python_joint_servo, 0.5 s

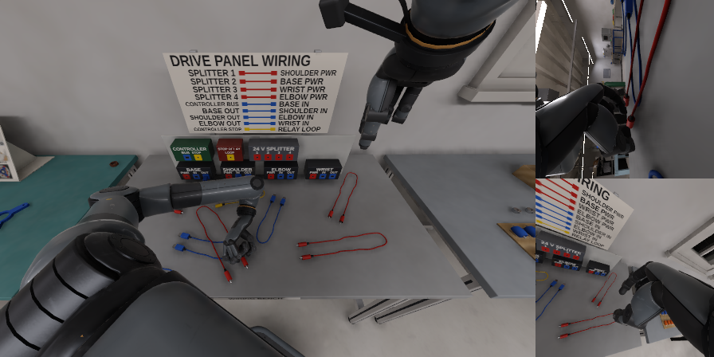R joints 117 55 -66 102 -89 96 -106, 437 26 444, 0 0 -100, 100 0 0, 16, tips 17 24 124, 26 69 125, 6 44 75, -13 40 67. L joints 20 64 -41 110 121 -112 -166, 283 216 18, -39 -67 -63, 92 -36 -19, 11, tips 18 -27 107, 26 -66 108, 6 -44 74, -13 -40 66. Torso joints 688. Base. Head 30 44. Camera 122 41 597, 63 35 -70, 49 -87 0
right.servo_j([2.035, 0.952, -1.153, 1.782, -1.561, 1.677, -1.855])
right.gripper.move(0.016)
right.move_thumb(0.017, 0.024, 0.124)
right.move_index(0.026, 0.069, 0.125)
right.move_middle(0.006, 0.044, 0.075)
right.move_ring(-0.013, 0.040, 0.067)
left.servo_j([0.345, 1.118, -0.714, 1.915, 2.113, -1.949, -2.899])
left.gripper.move(0.011)
left.move_thumb(0.018, -0.027, 0.107)
left.move_index(0.026, -0.066, 0.108)
left.move_middle(0.006, -0.044, 0.074)
left.move_ring(-0.013, -0.040, 0.066)
torso.move(0.688)
base.move(0.000, 0.000, 0.000)
head.move(0.516, 0.769)

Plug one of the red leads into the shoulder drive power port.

right.servo_j([2.034, 0.950, -1.154, 1.779, -1.562, 1.677, -1.856])
right.move_index(0.025, 0.069, 0.125)
left.servo_j([0.341, 1.093, -0.730, 1.884, 2.075, -1.945, -2.922])
left.move_thumb(0.018, -0.027, 0.108)
left.move_index(0.026, -0.065, 0.108)
